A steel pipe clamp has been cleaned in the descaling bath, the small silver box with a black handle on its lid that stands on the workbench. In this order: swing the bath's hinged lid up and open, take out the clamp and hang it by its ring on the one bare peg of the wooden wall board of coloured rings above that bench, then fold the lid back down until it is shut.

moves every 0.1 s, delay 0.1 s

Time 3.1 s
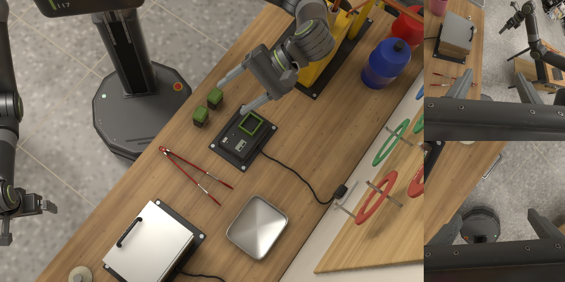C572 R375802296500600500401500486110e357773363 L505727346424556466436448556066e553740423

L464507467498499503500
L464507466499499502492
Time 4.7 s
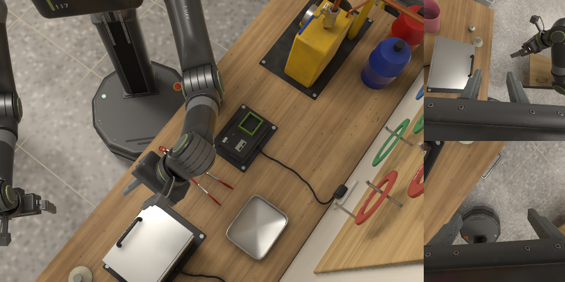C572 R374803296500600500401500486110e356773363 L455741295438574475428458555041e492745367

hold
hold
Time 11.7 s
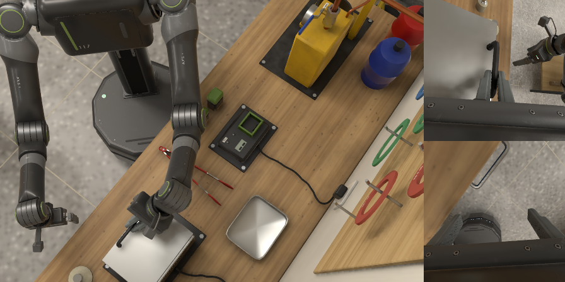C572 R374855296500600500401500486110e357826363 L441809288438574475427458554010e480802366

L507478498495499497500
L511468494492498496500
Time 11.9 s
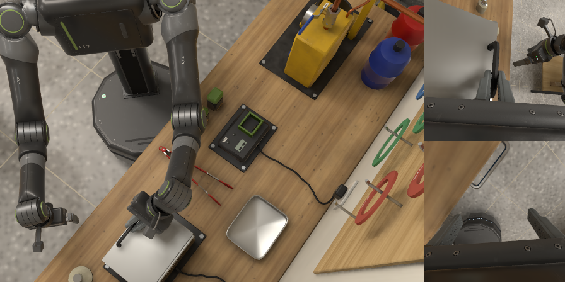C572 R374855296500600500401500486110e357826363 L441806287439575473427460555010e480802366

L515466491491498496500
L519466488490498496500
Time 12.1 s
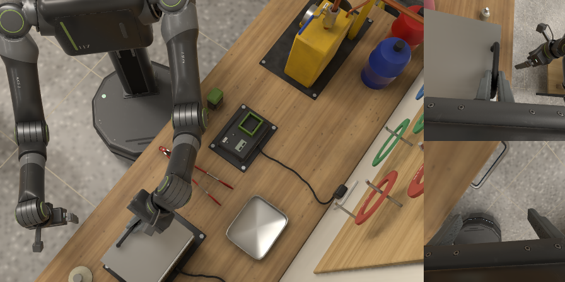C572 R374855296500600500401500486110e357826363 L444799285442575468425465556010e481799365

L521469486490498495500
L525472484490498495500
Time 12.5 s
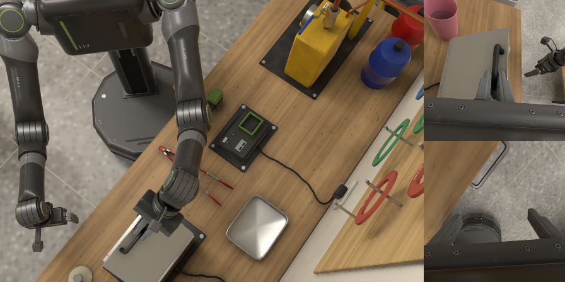C572 R374855296500600500401500486110e357826363 L452786279448573456422479559010e485790363

L531484479490499495500
L533488478490499495500
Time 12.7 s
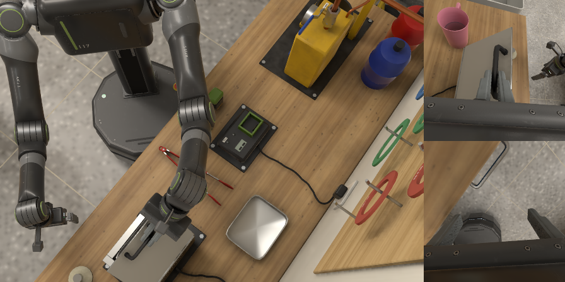C572 R374855296500600500401500486110e357826363 L458782274450572451421485559010e487784362

L534493478490499495500
L534498478490499495500
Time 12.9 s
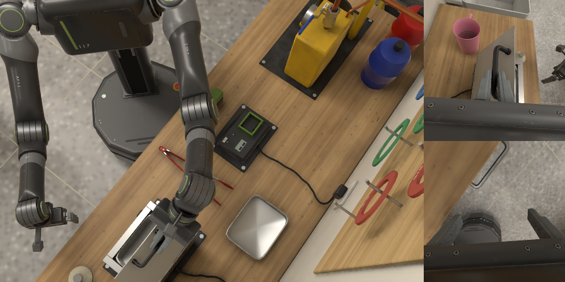C572 R374855296500600500401500486110e357825363 L465779269453570446420492560010e489779362

L533502479490500495500
L528505482492500496500
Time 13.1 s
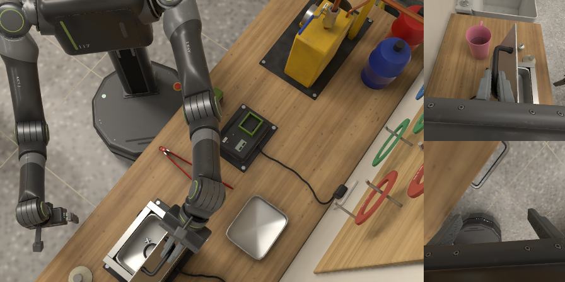C572 R375855296500600500401500486110e357825363 L471778264455567441420499560010e491775362

L522506487494499496511
L512504495
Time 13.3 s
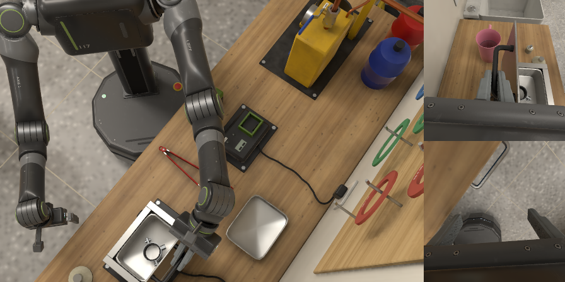C572 R375855296500600500401500486110e357826363 L477779260457565437420504560010e492772362

hold
hold
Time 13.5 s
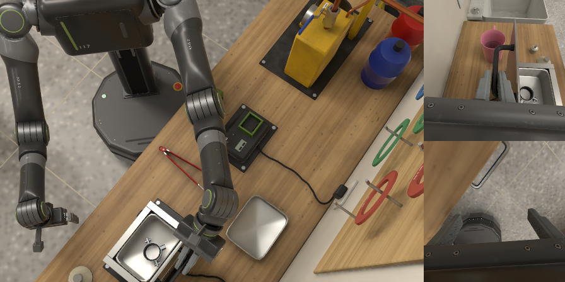C572 R375855296500600500401500486110e357826363 L479780258458564436420507559019e492770362

hold
hold
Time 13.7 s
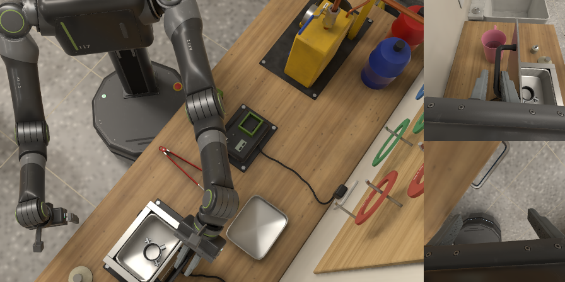C572 R375855296500600500401500486110e357826363 L479780258458564436420507559020e493770362

L499487503
L498472504
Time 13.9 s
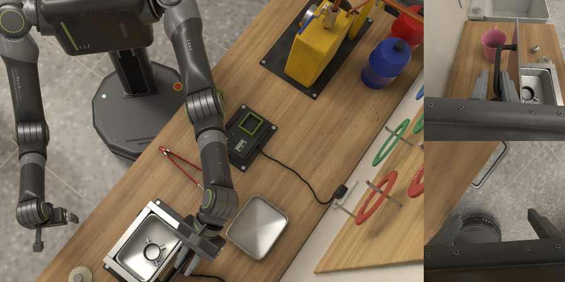C572 R375855296500600500401500486110e357826363 L479780258458565436420507559021e492770362

L494460506501497500500
L489460508503492499506
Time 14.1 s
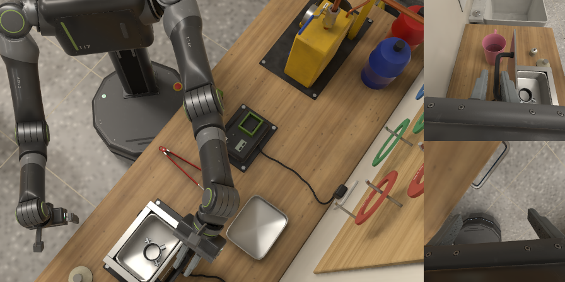C572 R375855296500600500401500486110e357826363 L479772258459565436419506559021e491764362

L479472513504490499500
L471489518505490499500
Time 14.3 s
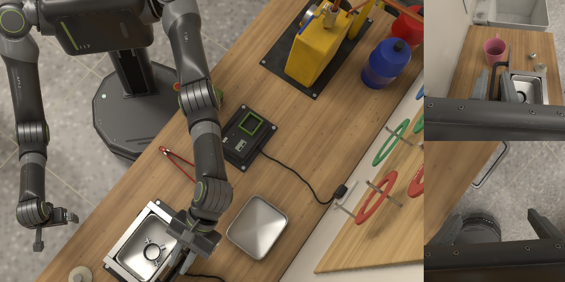C572 R375855296500600500401500486110e357826363 L476763259464567435415506553021e489757362

L468505520507489499516
L467518523509489499500
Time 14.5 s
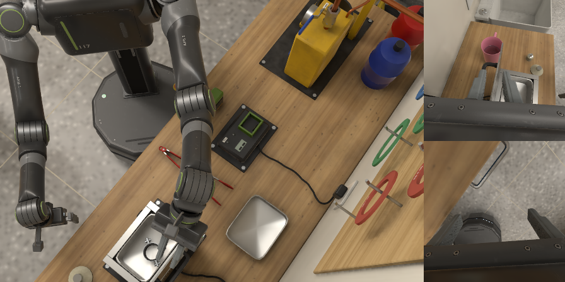C572 R374855296500600500401500486110e357826363 L469762263469570435411504546033e486762361

L469531525510489498509
L475540525511490497500
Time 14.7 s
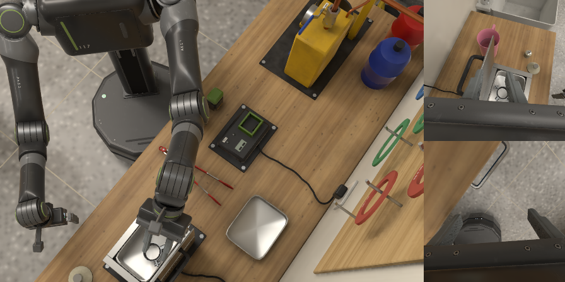C572 R375855296500600500401500486110e357826363 L462767268476574438408502539043e482769360

L482546523512492496509
L489550520513493496500
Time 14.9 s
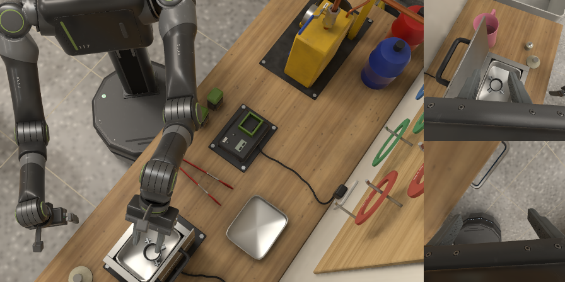C572 R374855296500600500401500486110e357826363 L457776273482580442405502532052e477777360

L494552518514494495508
L498551515514495494500
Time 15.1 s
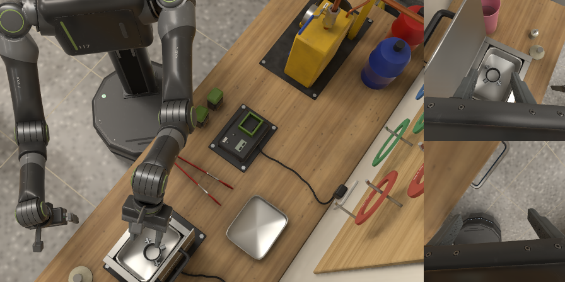C572 R374855296500600500401500486110e357826363 L455787277488586450404502527061e474784361

L500547510513496494500
L502539505512497495500
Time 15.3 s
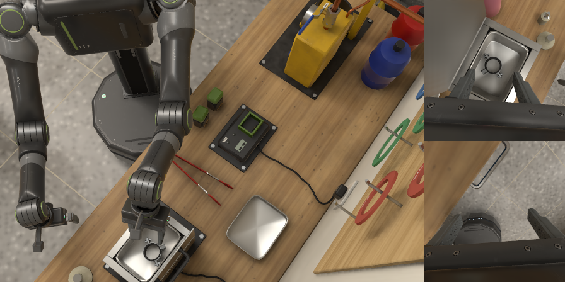C572 R375855296500600500401500486110e357826363 L455799279493591459403504524063e471789362

L502527503509498496500
L501512502
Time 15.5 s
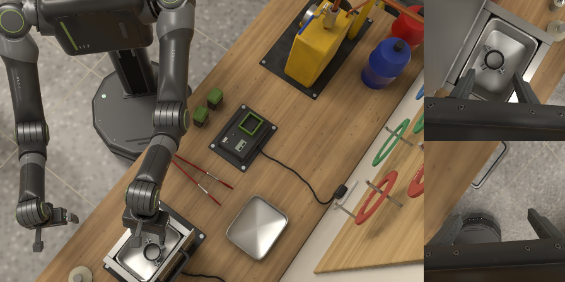C572 R374855296500600500401500486110e357826363 L455807279498594467403505522063e468789362

L501502502
hold
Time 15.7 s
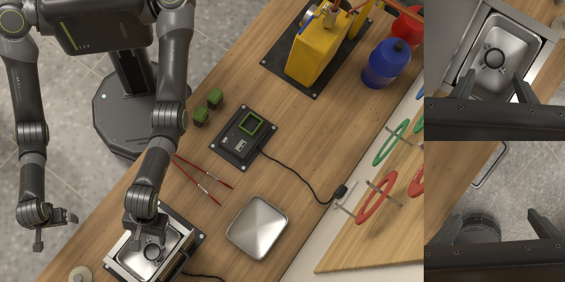C572 R374855296500600500401500486110e357826363 L455809279499595469403506522063e467789362

hold
hold
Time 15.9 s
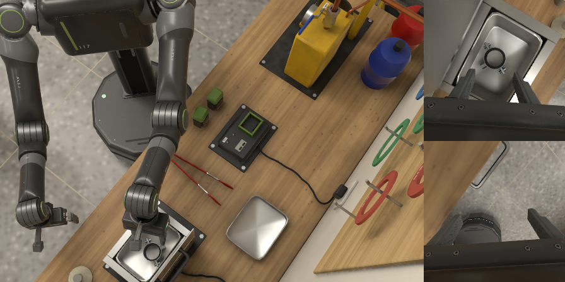C572 R374855296500600500401500486110e357826363 L455809280499595468403506522063e468789362

L499508498500499500500
L498518495
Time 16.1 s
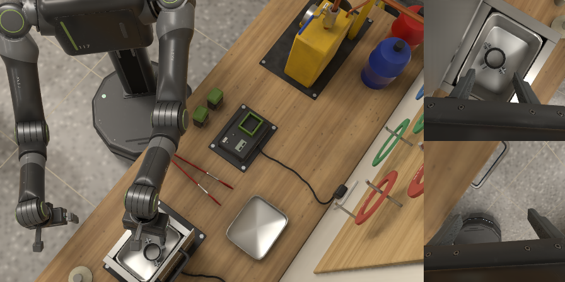C572 R374855296500600500401500486110e357826363 L455809279499595468403506522063e468789362

L498526493500499500500
L499531491
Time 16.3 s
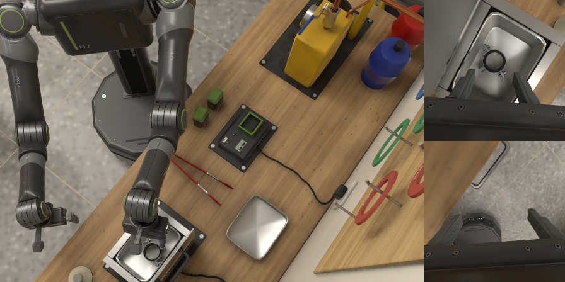C572 R374855296500600500401500486110e357826363 L455814277499595469402506521063e467789362

L500530491
L500526493
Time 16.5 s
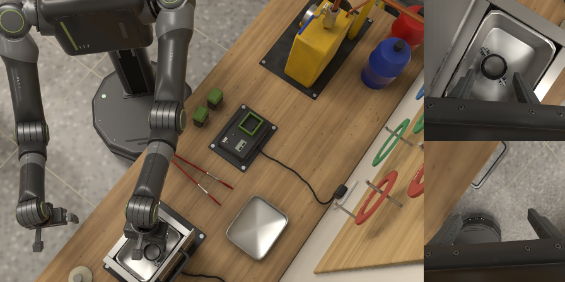C572 R374855296500600500401500486110e357826363 L454822275499595469402506520063e466789362

L500520496
L500514499
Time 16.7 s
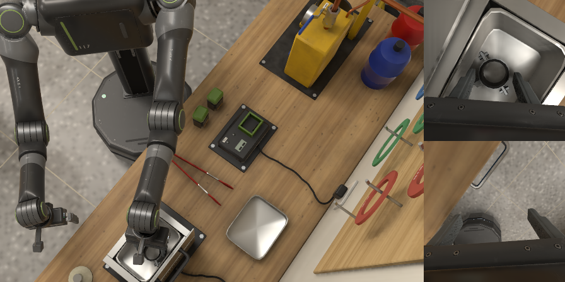C572 R374855296500600500401500486110e357826363 L454827273499595469402506520063e465788362

L500507501
hold
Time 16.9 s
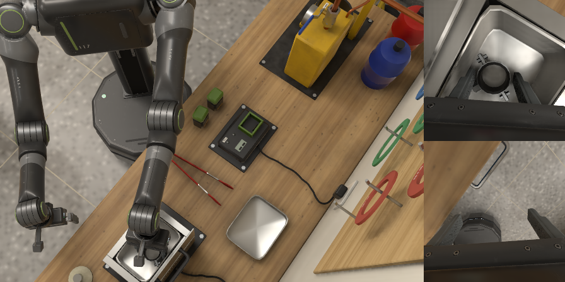C572 R374855296500600500401500486110e357826363 L454830272499595469402506520063e465787362

hold
L501499504500500500493
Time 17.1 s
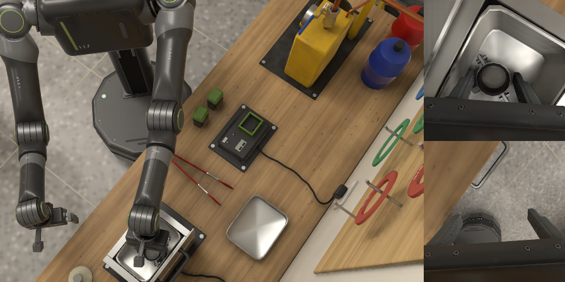C572 R374855296500600500401500486110e357826363 L454830271499595469402506520063e464787362

hold
hold
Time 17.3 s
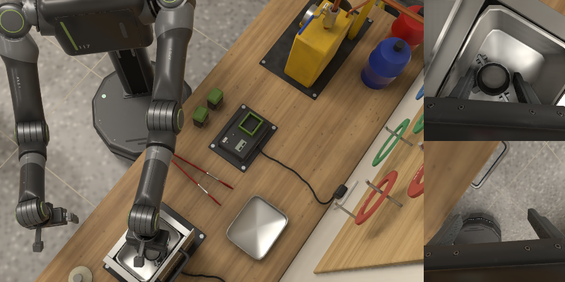C572 R374855296500600500401500486110e357826363 L454830271499595469402506520063e464787362

L501498504500500500493
hold
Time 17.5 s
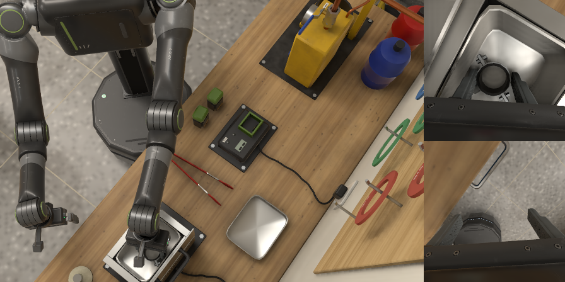C572 R374855296500600500401500486110e357826363 L454830271499595469402506520051e464787362

L501499504499500500493
hold
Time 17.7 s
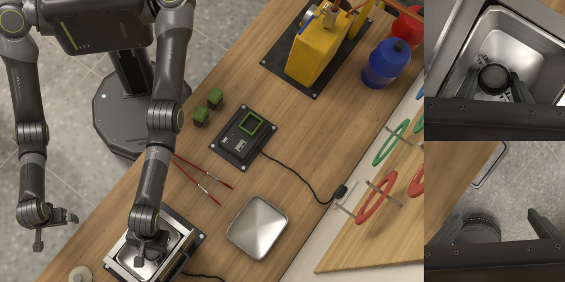C572 R374855296500600500401500486110e357826363 L454830271499595469402506520050e464786362

hold
hold
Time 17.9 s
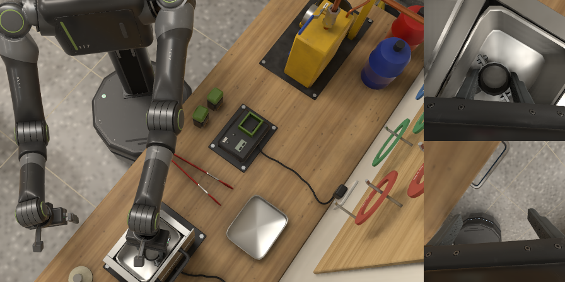C572 R374855296500600500401500486110e357826363 L454830271499595468402506520049e465787362

L501500504500500500493
L501500504500500500504
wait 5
L500486505
L499470505
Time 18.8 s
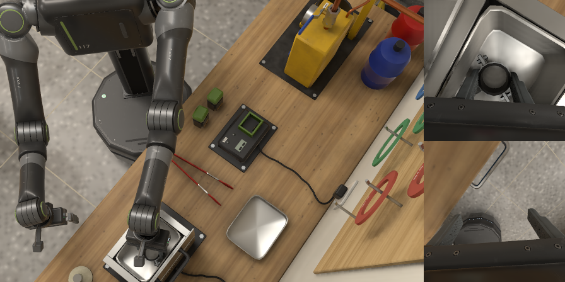C572 R374855296500600500401500486110e357826363 L454830271499595468402506520049e465787362

L497457505500500500500
L497451507499500500500
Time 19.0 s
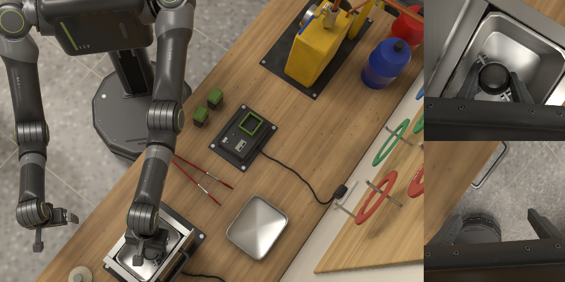C572 R375855296500600500401500486110e357826363 L454824272499595468402506520049e465786361

L498450506496498499500
L501451505492495497500
